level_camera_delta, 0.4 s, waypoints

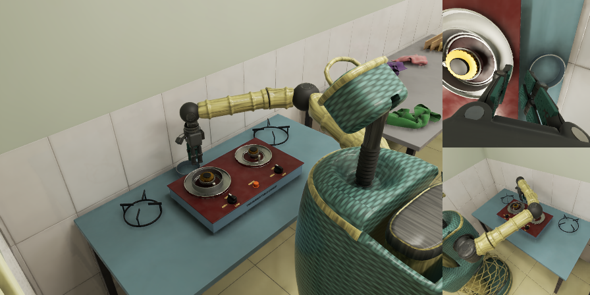R -169 934 1321, 0 100 0, -42 0 91, 27. Base. Camera 1080, -3 56 83, 100 6 0

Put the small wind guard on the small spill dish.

R488534593500576500500 B500500500
